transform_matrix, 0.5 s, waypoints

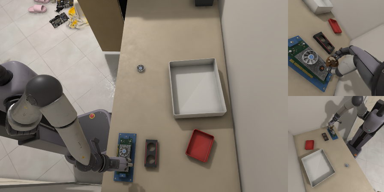R 349 -385 96, 0 0 -100, 94 -35 0, 37, tips 14 15 104, 20 64 105, 5 65 105, -8 36 47. Base. Camera 503 -495 948, 2 41 -91, 95 -29 -10
matrix: 0.352 0.936 0.004 0.349 0.936 -0.352 0.002 -0.385 0.003 0.003 -1.000 0.096; gripper: 0.037; thumb: 0.014 0.015 0.104; index: 0.020 0.064 0.105; middle: 0.005 0.065 0.105; ring: -0.008 0.036 0.047
base: 0.000 0.000 0.000

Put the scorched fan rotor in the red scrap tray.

matrix: 0.352 0.936 -0.007 0.357 0.936 -0.352 0.005 -0.388 0.003 -0.008 -1.000 0.091; gripper: 0.022; thumb: 0.018 0.055 0.087; index: 0.018 0.044 0.100; middle: 0.005 0.043 0.097
base: 0.076 -0.030 0.000
